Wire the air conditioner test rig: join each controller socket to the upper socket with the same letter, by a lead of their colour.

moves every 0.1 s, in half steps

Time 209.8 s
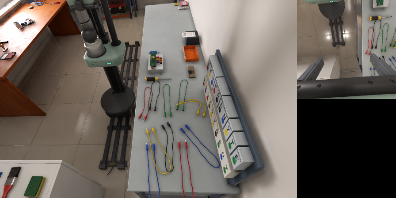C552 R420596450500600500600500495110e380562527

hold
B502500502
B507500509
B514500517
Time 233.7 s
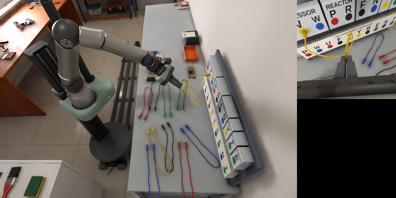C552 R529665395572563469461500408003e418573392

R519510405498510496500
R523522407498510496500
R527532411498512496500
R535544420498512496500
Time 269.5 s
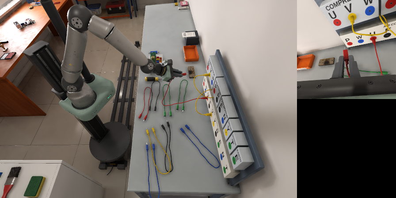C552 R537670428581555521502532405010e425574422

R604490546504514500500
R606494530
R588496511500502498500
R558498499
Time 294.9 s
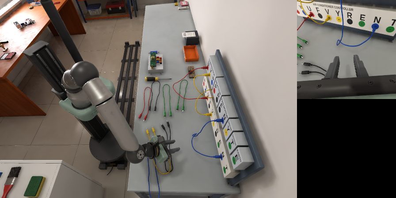C552 R515692329573557537546500411033e432599362

R464508542500446500500
R470512542500446500500
R478514543500446500500e527536491
R482516543500446502500
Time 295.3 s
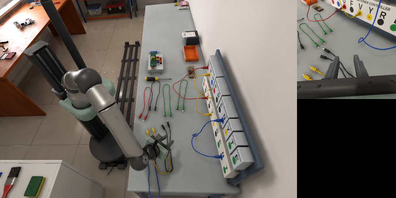C552 R508694337556557560574499432033e435605359

R483520545502446502500
R484524543502448500500
R483532545500448500500
R481536545500450500500
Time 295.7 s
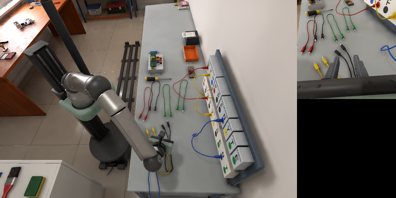C552 R504700348523557579596500472033e442614358

R482536537500462500500
R484532527500478500500
R489520515500490500500
hold
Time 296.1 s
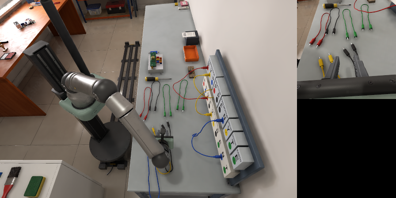C552 R501706354507557582600500492033e445619359

hold
hold
R501508522500486500496
R502516544500474500500
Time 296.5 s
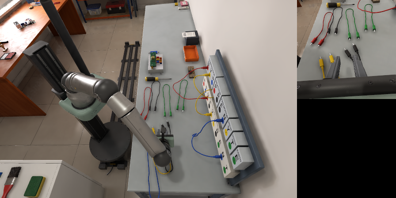C552 R500708357501557582600500499029e446620359

R505526556500468500500
R503534558500468500500
R503550554500478500500
R504558544500490500500
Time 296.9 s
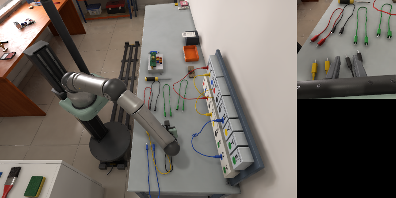C552 R501717369485557581598500518029e453626365

R503550526
R503538512
R502524504500500500500
R500512500
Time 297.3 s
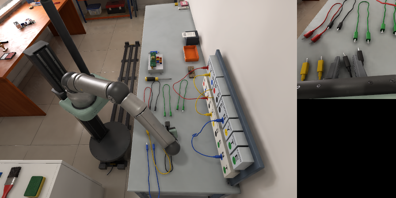C552 R502724372485557581598500519029e455631365

R500506500
hold
hold
R500500500500500500471
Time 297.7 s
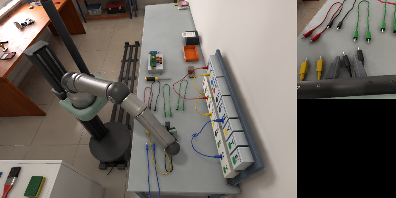C552 R502724372485557581598500519029e455632365

hold
hold
hold
hold
hold
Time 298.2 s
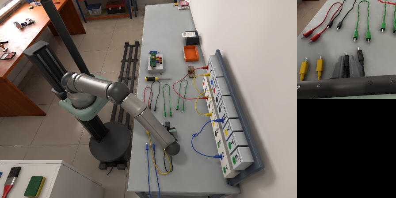C552 R502724372485557581598500519011e455632365

R500474498
R504450496500502500500
R514436493500518500500
R525434489500538500500e478438505
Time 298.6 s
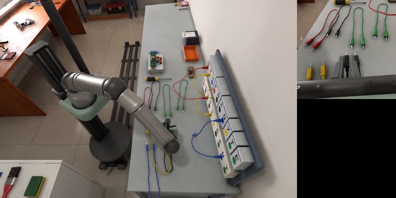C552 R504714371493557582600500509011e453625366

R529440486500548500500e472436504
R533452486500550500500e468442500
R535460482500550500500
R537466482500552500500
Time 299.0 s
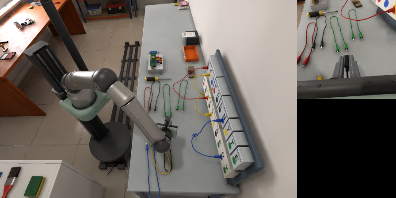C552 R511703367524557578596500471011e447612366

R539472480500552500500
R539474478500552500500
R539476478500552500500
R541480476500552500500
